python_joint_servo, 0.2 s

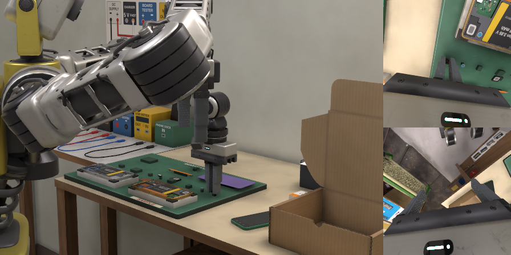R joints 124 55 -89 125 -57 101 -106, 300 -190 288, 0 0 -100, 0 100 0, 110. L joints 97 47 -116 97 93 -69 81, 460 241 33, 0 0 -100, -55 84 0, 10. Torso joints 371. Base. Camera 50 -1222 521, 23 95 -21, 97 -23 0
right.servo_j([2.162, 0.959, -1.558, 2.184, -0.999, 1.769, -1.855])
right.gripper.move(0.110)
left.servo_j([1.695, 0.825, -2.017, 1.688, 1.621, -1.209, 1.416])
left.gripper.move(0.010)
torso.move(0.371)
base.move(0.000, 0.000, 0.000)

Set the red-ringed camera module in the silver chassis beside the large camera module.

left.servo_j([1.712, 0.832, -2.007, 1.697, 1.631, -1.230, 1.415])
left.gripper.move(0.008)
